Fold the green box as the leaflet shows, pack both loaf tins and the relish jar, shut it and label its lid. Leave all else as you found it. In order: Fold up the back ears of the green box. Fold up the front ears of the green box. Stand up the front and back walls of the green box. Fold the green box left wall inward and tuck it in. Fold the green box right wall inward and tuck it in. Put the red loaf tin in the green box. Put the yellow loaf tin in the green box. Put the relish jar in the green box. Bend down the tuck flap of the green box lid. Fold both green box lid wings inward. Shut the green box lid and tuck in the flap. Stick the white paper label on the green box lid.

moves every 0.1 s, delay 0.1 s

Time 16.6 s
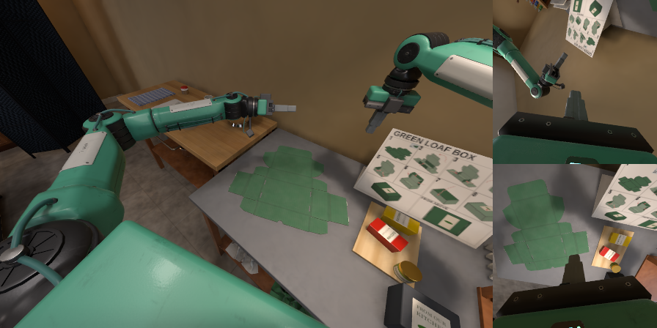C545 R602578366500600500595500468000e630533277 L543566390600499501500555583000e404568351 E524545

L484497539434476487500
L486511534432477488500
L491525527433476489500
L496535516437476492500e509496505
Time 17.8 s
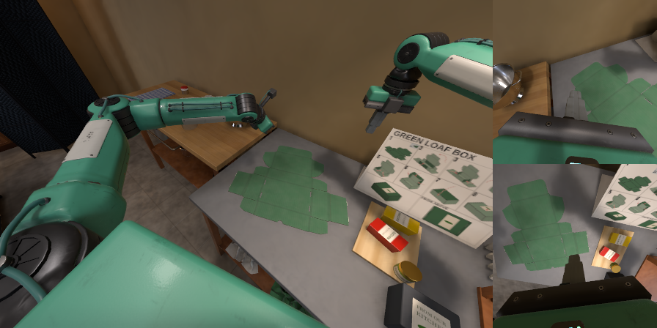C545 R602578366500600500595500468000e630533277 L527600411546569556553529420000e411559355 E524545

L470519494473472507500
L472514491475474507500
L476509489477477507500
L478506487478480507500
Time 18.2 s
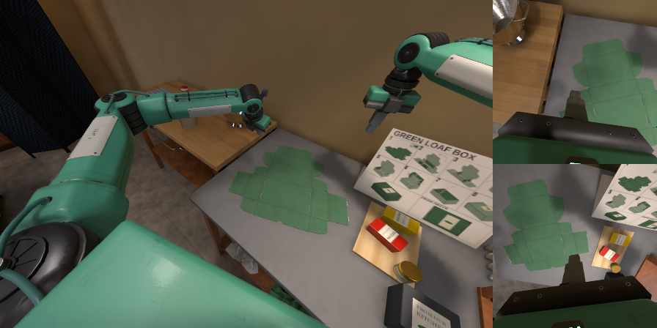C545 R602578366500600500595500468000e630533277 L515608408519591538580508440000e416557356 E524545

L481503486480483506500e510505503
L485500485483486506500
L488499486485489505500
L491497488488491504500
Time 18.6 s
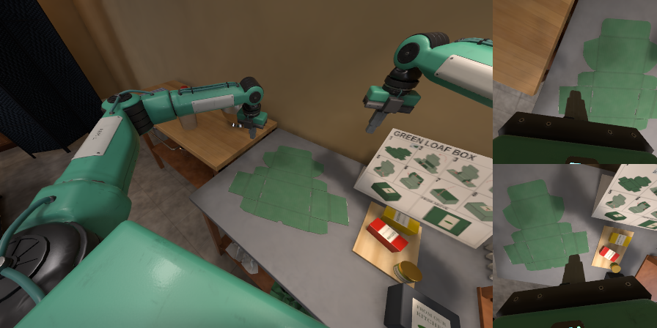C545 R602578366500600500595500468000e630533277 L508609403505599514591501459000e419557357 E524545

L492497489490493503500
L495497491493496502500
L497498494495498501500
L499499497498499501500
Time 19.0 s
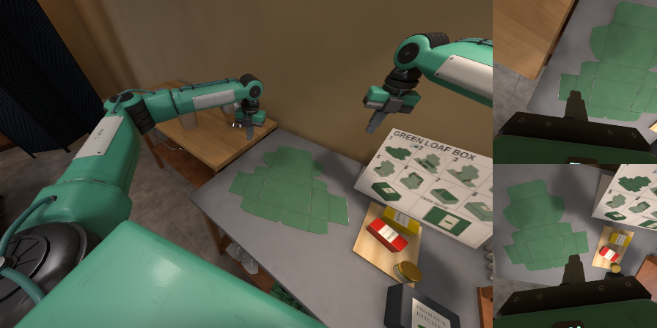C545 R602578366500600500595500468000e630533277 L505608399501600501594500467000e421557358 E524545

hold
hold
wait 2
L500498498
L500497498
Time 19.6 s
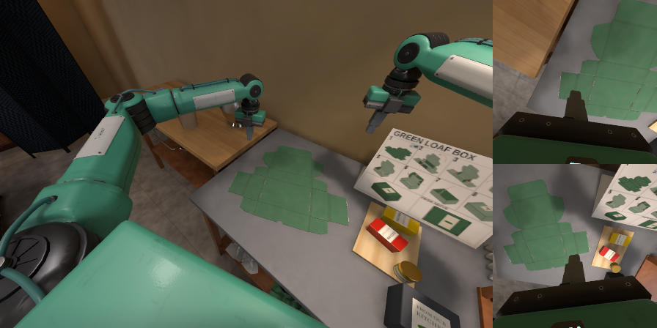C545 R602578366500600500595500468000e630533277 L505608399500600500595500468000e421557358 E524545

hold
hold
hold
R500525499
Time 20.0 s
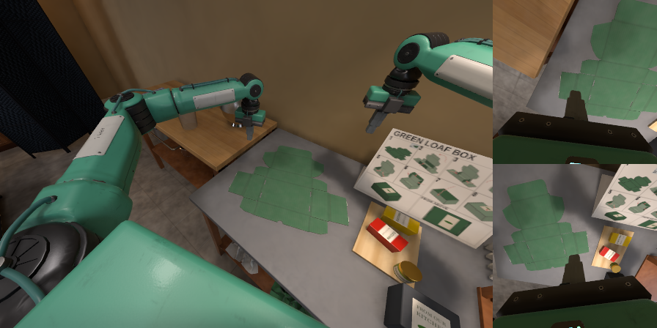C545 R602578366500600500595500468000e630533277 L505608399500600500595500468000e421557358 E524545

R500551499
R501566499
R501563499e504529502
R500563498 L500499498
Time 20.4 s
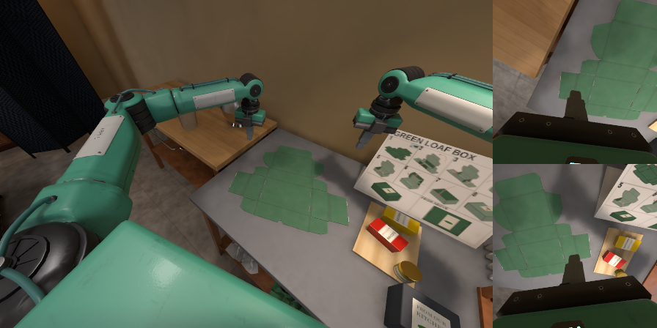C545 R602598366500600500595500468000e632542278 L505608399500600500595500468000e421557358 E524545

R499558498
R500537498
R500513499
R500499499
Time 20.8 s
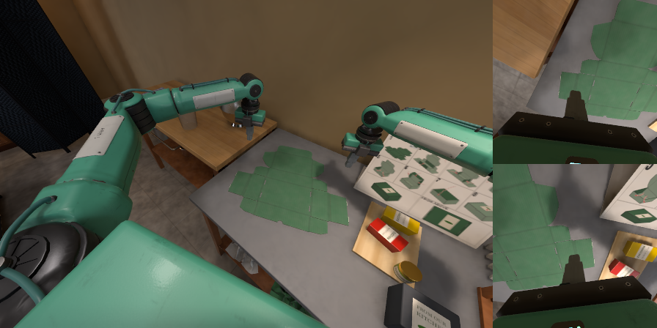C545 R602618366500600500595500468000e633553278 L505608399500600500595500468000e421557358 E524545

hold
hold
hold
R501519501 L501523501
R501539503e493520509 L502546503
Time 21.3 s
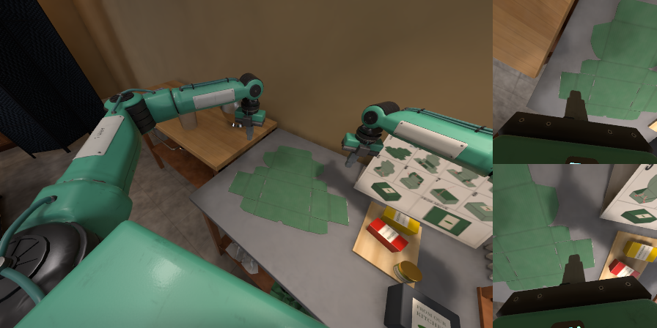C545 R602618366500600500595500468000e634553278 L505608399500600500595500468000e421557358 E524545

R501551504e491525509 L503560505500499500500
R501548505e491526508 L504557506
R501548503e490526508 L503557504
R502547503 L503556504
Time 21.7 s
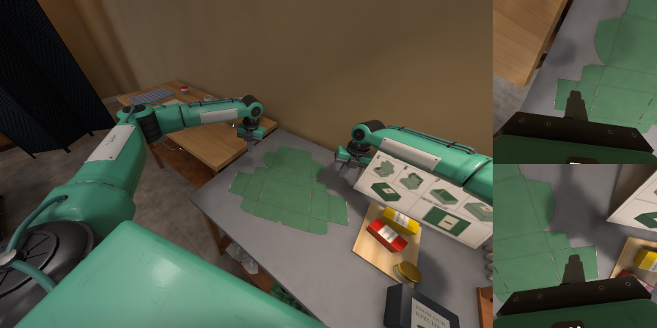C545 R603637368500600500595500468000e631562281 L506630401500600500595500469000e423567358 E524545

R501545504 L503556504
R501545503 L502556504
R500535502 L503544502
R500523500 L501530500
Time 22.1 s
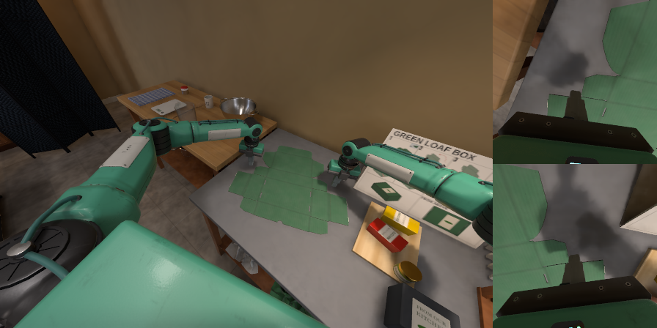C545 R603656370500600500595500468000e627573284 L507654403500600500595500469000e428578357 E524545

R499510499 L501513499
hold
hold
hold
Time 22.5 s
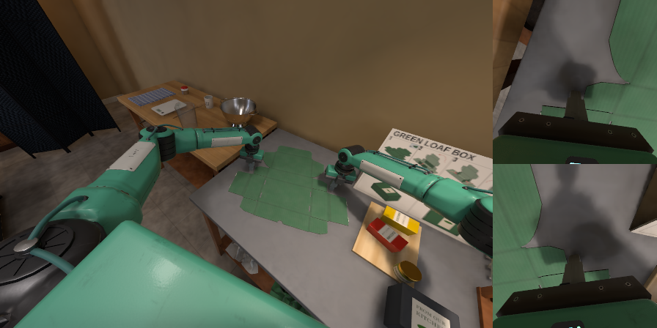C545 R603662370500600500595500468000e625577285 L508662404500600501595500468000e430583357 E524545

R496501500 L503502497
R492502501 L506502496e509500502
R490502502e492500507 L509502495
R491501502 L509502495
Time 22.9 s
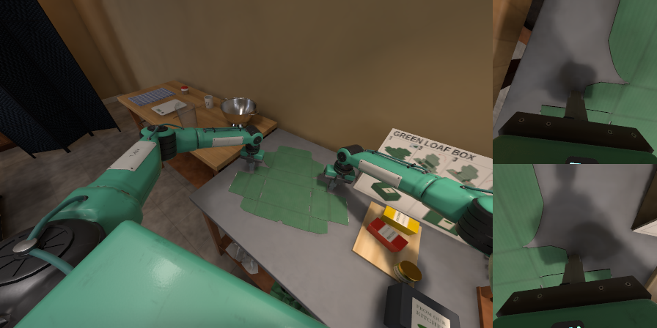C545 R602662371500600500595500468000e625577286 L509661404499600501595501469000e431582358 E524545

R493496501 L507502496
R494491501 L505502497499500499500
R494483501501500502500
R491479502502499505500
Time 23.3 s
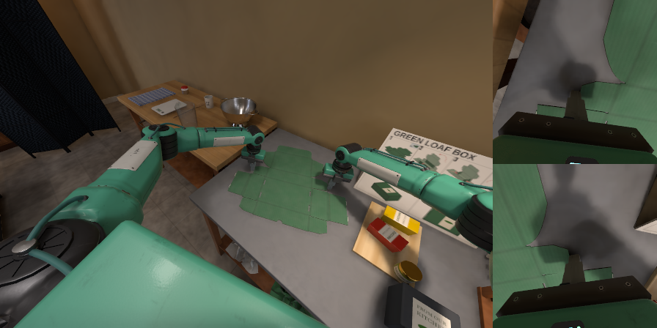C545 R601660371501600500595499468000e624575286 L509661403499600500595501469000e432582358 E524545

R488478503503499508500
R485480504504500509500
R481481505504500511500
R477484506504500512500
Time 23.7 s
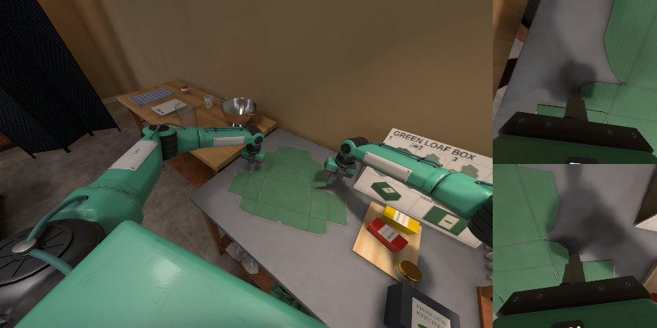C545 R597652373491600503594509468000e627573285 L509661404499600500595501469000e432582358 E524545

R474491507504499512500
R472497508503499510500e493507504
R473500509502500506500e488505509
R473503508e484505512
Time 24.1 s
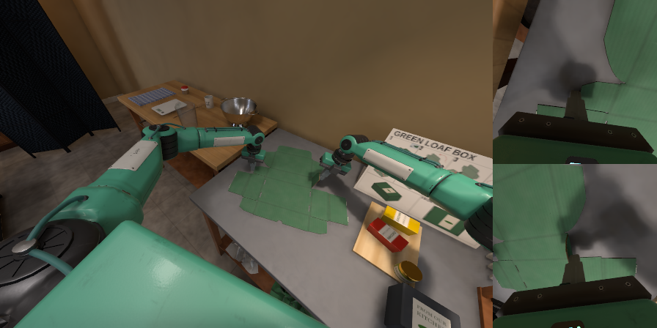C545 R587648376477597508592525470000e627574284 L510661403499600500595501469000e433582358 E524545

R474510507e482508512
R477514507e481510512
R482518505e482512511
R486521504e483512509
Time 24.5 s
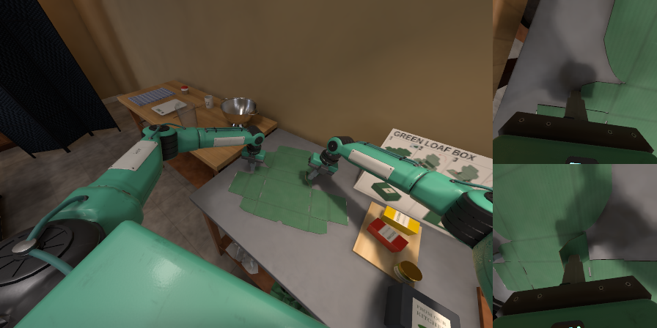C545 R577653379476597508592525470000e621577289 L510661403499600500595501469000e433582358 E524545

R492522502 L505502497
R495521501 L506501497
R499513499 L507496496
R500508499 L507491496
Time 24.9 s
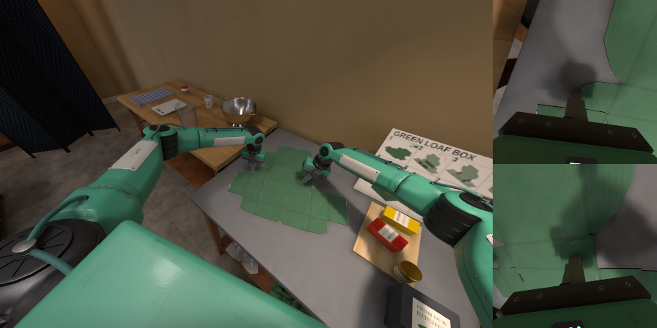C545 R573660381476597508592525470000e616581291 L510661404499600500595501469000e433582358 E524545

L509483496499500497500
L511479496498500495500
L515478495498501492500
L517480494497501491500
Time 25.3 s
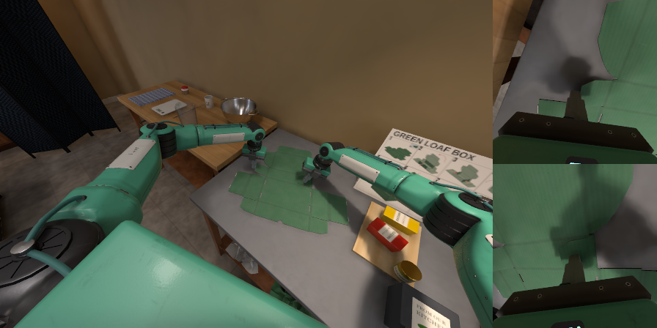C545 R574660381476597508592525470000e616581292 L512655403502600499595497470000e432580358 E524545

L514487495
L509495496499500497500
R499508499500500501500
hold
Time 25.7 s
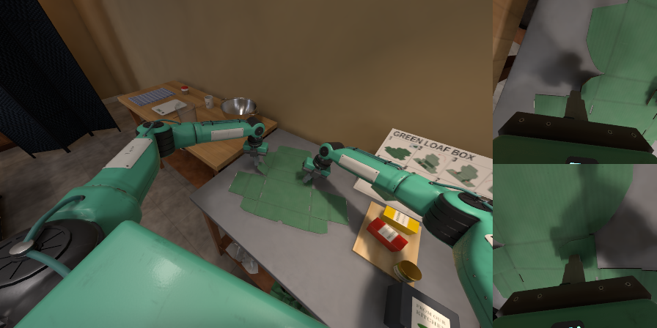C545 R573660381476597508592525470000e615581292 L514650402509600497595491469000e431579359 E524545

L506501497499500498500
L512496495498500494500
L519492493496500490500
L526493491496501489500e505504500
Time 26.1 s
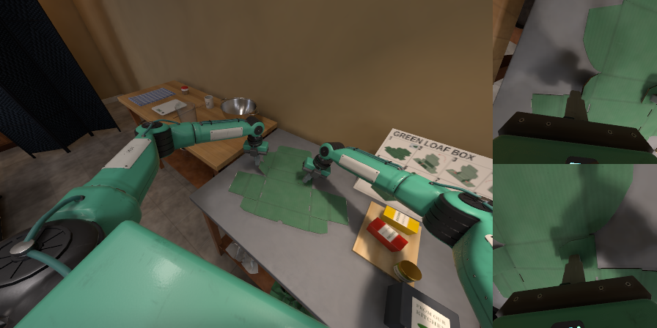C545 R574660381476597508592526470000e616581292 L517649401514599496594486470000e430579358 E524545

L526493491497500491500
L527498490498500494500
L528504490
L527510491
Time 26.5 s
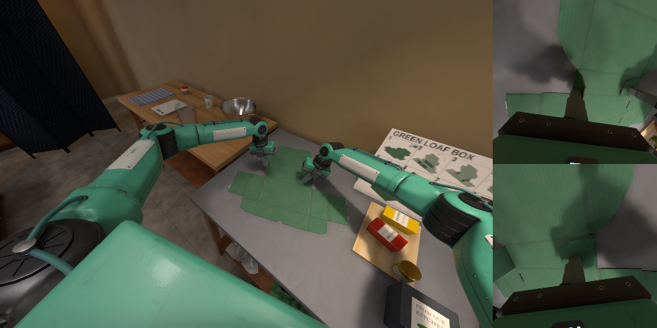C545 R573660381475597508592526470000e615582292 L527648398524597492592474470000e432581358 E524545

L524514492
L519519493
L514521495
L509523497e513509498
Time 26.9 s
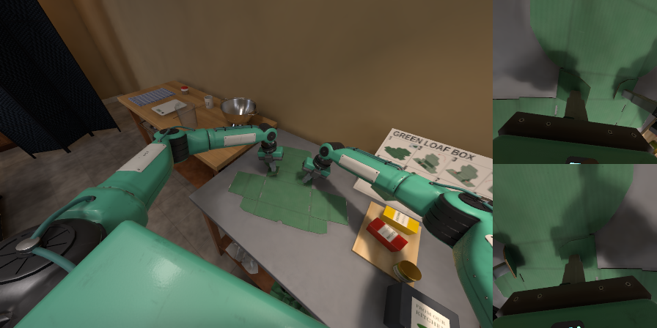C545 R573660381475597508592526470000e615582292 L536654395524597492592474470000e440585358 E524545

R499506499 L505519498
R501496498500500499500 L499501500501500501500
R505484497499500498500 L493484502501500502500
R513472495499500496500 L485473505502500504500
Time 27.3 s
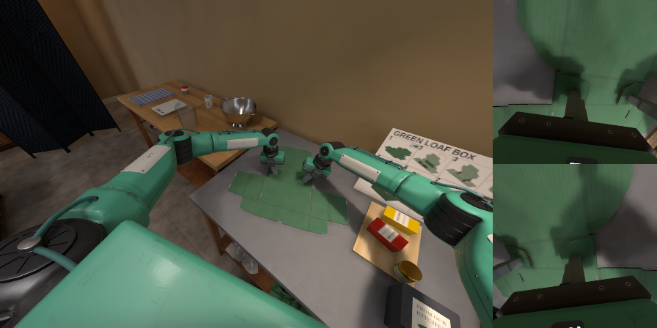C545 R573659380476597508592525470000e615581291 L538658394523597492592475470000e443587357 E524545

R522468491499500494500 L477468506502500506500
R531475487498500492500e512478496 L468475508503500508500
R537485482497500492500 L461485508503500509500
R535491466496500491500 L452491494503500509500e468487498
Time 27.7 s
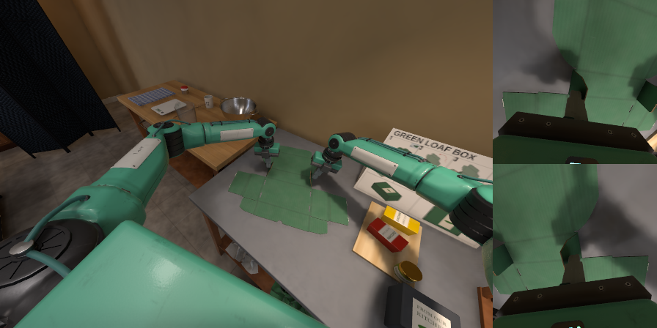C545 R583649376486599505594515469000e621573289 L527647397515599496594485469000e437580359 E524545

R529495448497500492500 L447494475502500508500e457488495
R516497435498500493500 L450497456502500506500e453492491
R503501431498500495500 L458501446501500505500e458496489
R494505431 L464505441501500504500
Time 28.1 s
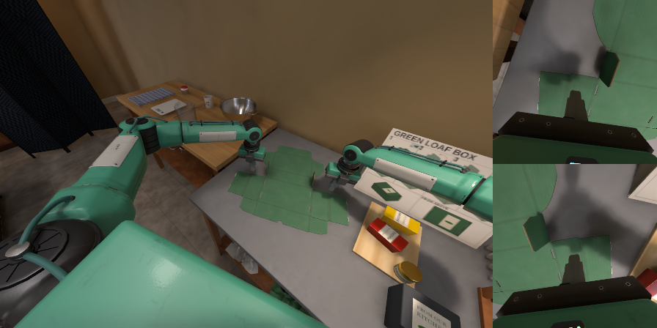C545 R593647355496600502595504469000e635566276 L507646385505600499595495469000e420575356 E524545

R492508433499500498500 L467507440
R491509433498500498500 L468507440500500502500
R491507437498500498500e517498472 L470506444500500502500
R493504458e510497483 L481504463
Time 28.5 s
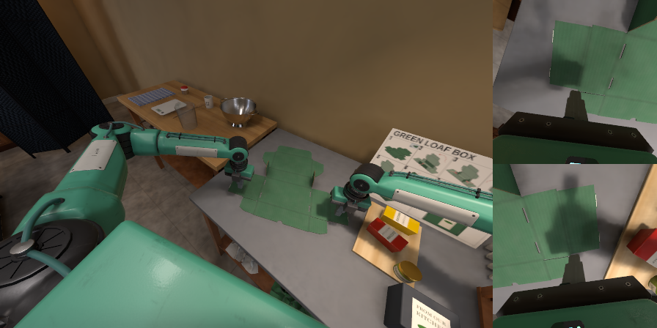C545 R590650328499600501595501469000e646565262 L493649362501600501595499469000e404575350 E524545

R497501484e502500496 L493501485
hold
hold
hold
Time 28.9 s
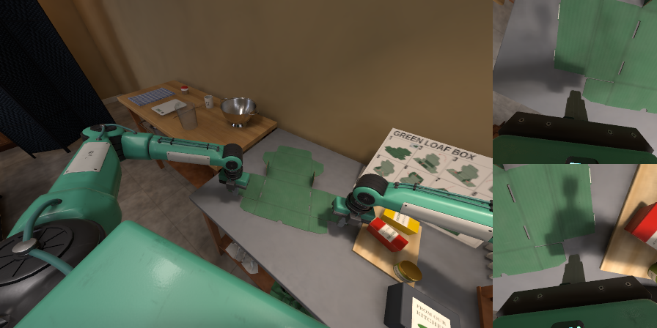C545 R589650321500600500595500469000e649564257 L490649356500600500595500469000e399576348 E524545

hold
R499498498
hold
hold
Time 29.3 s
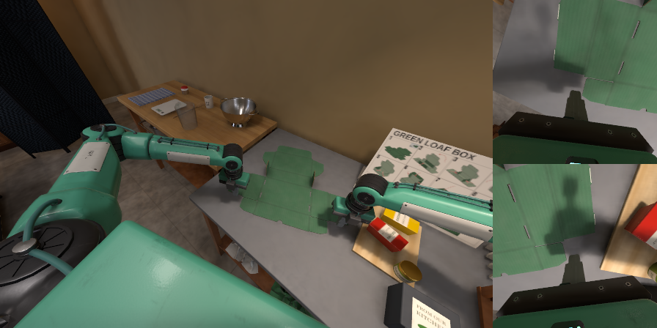C545 R589650321500600500595500469000e649564257 L490649356500600500595500469000e399576348 E524545

R500500499
hold
hold
R495517501 L502517498e508504503
R492533503 L504533498e512512503
